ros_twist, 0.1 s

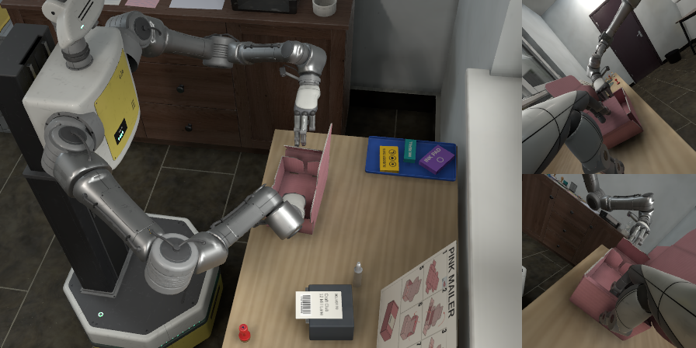R 587 -74 778, -1 15 -99, 1 99 15, 4, tips 16 35 134, 24 55 135, 4 55 132, -11 47 60. L 579 205 842, 3 -35 -94, -6 93 -35, 82, tips 11 -4 134, 26 -107 136, 7 -96 135, -11 -44 72. Base. Camera 806 -1146 2259, -17 63 -76, 98 19 -6

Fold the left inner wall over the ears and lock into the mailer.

right_twist: {linear: {x: 0.000, y: 0.000, z: 0.000}, angular: {x: 0.00, y: 0.00, z: 0.00}}
right_gripper: {position: 0.000}
right_thumb: {thumb_x: 0.000, thumb_y: 0.000, thumb_z: 0.000}
right_index: {index_x: 0.000, index_y: 0.000, index_z: 0.000}
right_middle: {middle_x: -0.002, middle_y: -0.029, middle_z: -0.014}
right_ring: {ring_x: 0.000, ring_y: 0.000, ring_z: 0.000}
left_twist: {linear: {x: 0.001, y: -0.130, z: 0.015}, angular: {x: 0.21, y: 0.01, z: 0.00}}
left_gripper: {position: 0.076}
left_thumb: {thumb_x: 0.003, thumb_y: -0.016, thumb_z: -0.001}
left_index: {index_x: 0.000, index_y: 0.000, index_z: 0.000}
left_middle: {middle_x: 0.000, middle_y: 0.014, middle_z: 0.000}
left_ring: {ring_x: 0.000, ring_y: 0.000, ring_z: 0.000}
cmd_vel: {linear: {x: 0.000, y: 0.000}, angular: {z: 0.00}}
